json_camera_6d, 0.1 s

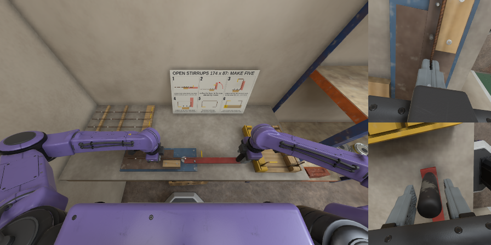R 293 170 617, 0 57 82, -1 82 -57, 46. L -138 185 638, 0 58 82, 0 82 -58, 3. Base. Head 0 55. Camera 682, 0 -57 -82
{"right": {"position": [0.293, 0.170, 0.617], "rotation": [1.000, 0.005, -0.004, -0.006, 0.819, -0.573], "gripper": 0.046}, "left": {"position": [-0.138, 0.185, 0.638], "rotation": [1.000, 0.002, -0.001, -0.002, 0.818, -0.576], "gripper": 0.003}, "base": [0.000, 0.000, 0.000], "head": [-0.001, 0.960]}

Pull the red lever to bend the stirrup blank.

{"right": {"position": [0.293, 0.169, 0.617], "rotation": [1.000, 0.005, -0.004, -0.006, 0.820, -0.573], "gripper": 0.046}, "left": {"position": [-0.137, 0.190, 0.644], "rotation": [1.000, 0.001, -0.001, -0.002, 0.818, -0.576], "gripper": 0.000}, "base": [0.000, 0.000, 0.000], "head": [-0.001, 0.958]}
